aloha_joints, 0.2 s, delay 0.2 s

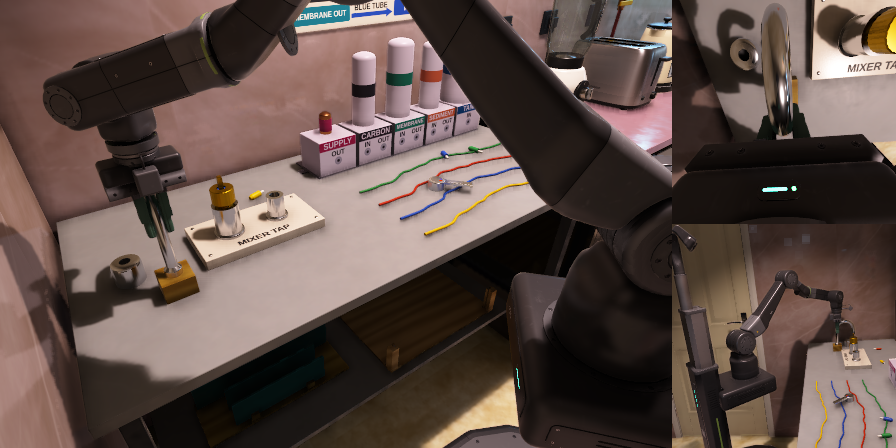R joints -5 58 48 0 74 46, 736 -4 132, 0 0 -100, -66 -76 0, 18. Torso joints 473. Camera 304 457 485, 23 -81 -54, -97 -26 -3
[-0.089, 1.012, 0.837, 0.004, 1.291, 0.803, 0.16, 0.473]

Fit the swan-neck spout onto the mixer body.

[-0.089, 0.976, 0.814, 0.003, 1.353, 0.777, 0.00, 0.473]
